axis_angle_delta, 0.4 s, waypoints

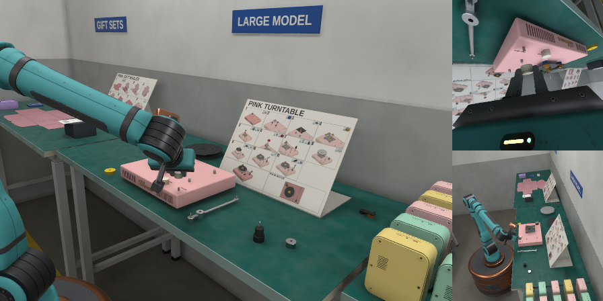R 469 126 112, 6 76 -64, -100 7 0, 22. Base. Camera 579 -756 460, 2 95 -30, 100 -1 3

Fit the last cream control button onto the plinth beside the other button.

position: -0.1 -0.1 -2.2; rotation: -0.42 0.80 0.44 0.2; gripper: 0.0
base: 0.0 0.0 0.0
